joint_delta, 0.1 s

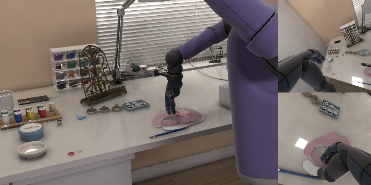R joints 86 48 -103 97 80 -69 114, 483 -242 66, -28 55 -79, 36 -70 -62, 23, tips 17 21 106, 26 59 107, 7 59 107. L joints 135 -2 -79 70 -93 100 -108, 473 -64 550, 0 0 -100, -100 0 0, 83, tips 17 11 104, 26 -92 107, 7 -92 107. Torso joints 320. Camera 91 1081 601, 35 -88 -32, -93 -36 -4

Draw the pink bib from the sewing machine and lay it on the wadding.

R495497499493498505496499t500500500i500500500m500500500
